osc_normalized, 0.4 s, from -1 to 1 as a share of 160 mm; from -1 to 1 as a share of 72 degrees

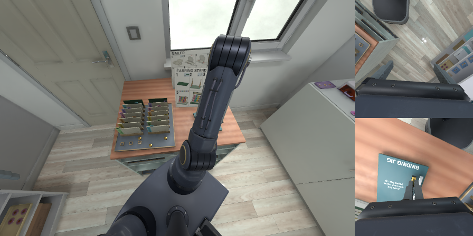R 174 -487 70, 0 0 -100, 21 98 0, 3. L 471 358 301, 0 0 -100, 0 100 0, 110. Base. Head -46 56. Camera 21 -52 756, 39 -40 -83, -72 -69 0

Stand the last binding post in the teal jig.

[-0.002, -0.001, -0.048, 0.000, 0.000, 0.000, 1.00, 0.000, 0.000, 0.000, 0.000, 0.000, 0.000, -1.00, 0.000, 0.000, 0.000, 0.000, 0.000]
